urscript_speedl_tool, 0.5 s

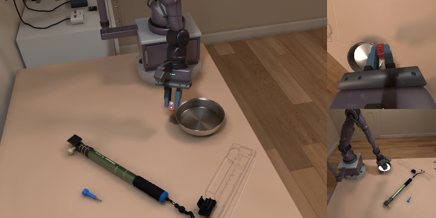R -2 618 733, -11 91 -40, -97 -1 25, 16. Camera 730, -3 66 75, 100 4 0

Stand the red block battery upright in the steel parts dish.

speedl(in_tool([-0.058, -0.103, -0.052, -0.18, 0.91, 0.24]), a=5)
rq_move(255)
